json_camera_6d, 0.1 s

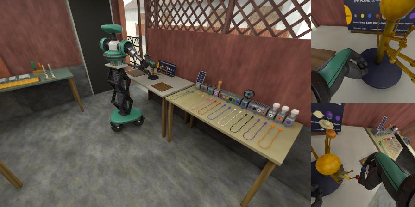R -37 -535 2139, 1 85 52, 94 18 -30, 6, tips 18 32 106, 18 61 108, 7 45 64, -10 41 58, -22 41 52. L -100 -469 2318, 50 82 27, -38 49 -79, 6, tips 15 -36 124, 24 -57 125, 6 -57 125, -10 -41 66, -22 -39 60. Base. Camera 1659, -1 -85 -53
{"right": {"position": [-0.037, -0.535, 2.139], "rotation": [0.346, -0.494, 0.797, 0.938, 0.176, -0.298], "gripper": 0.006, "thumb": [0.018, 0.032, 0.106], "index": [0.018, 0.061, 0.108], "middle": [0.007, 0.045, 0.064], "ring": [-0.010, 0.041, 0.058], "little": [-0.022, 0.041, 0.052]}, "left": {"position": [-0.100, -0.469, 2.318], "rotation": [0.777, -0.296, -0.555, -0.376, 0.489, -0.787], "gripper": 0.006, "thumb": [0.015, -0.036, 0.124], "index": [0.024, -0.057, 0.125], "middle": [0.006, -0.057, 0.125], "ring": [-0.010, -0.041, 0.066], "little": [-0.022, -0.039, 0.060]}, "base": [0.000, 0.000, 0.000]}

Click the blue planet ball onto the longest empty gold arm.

{"right": {"position": [-0.034, -0.534, 2.160], "rotation": [0.345, -0.496, 0.797, 0.938, 0.177, -0.296], "gripper": 0.000, "thumb": [0.018, 0.034, 0.105], "index": [0.019, 0.057, 0.106], "middle": [0.007, 0.045, 0.065], "ring": [-0.011, 0.042, 0.057], "little": [-0.021, 0.041, 0.052]}, "left": {"position": [-0.102, -0.459, 2.325], "rotation": [0.787, -0.292, -0.543, -0.371, 0.478, -0.796], "gripper": 0.012, "thumb": [0.015, -0.036, 0.125], "index": [0.024, -0.057, 0.126], "middle": [0.005, -0.069, 0.130], "ring": [-0.010, -0.041, 0.066], "little": [-0.021, -0.039, 0.060]}, "base": [0.000, 0.000, 0.000]}
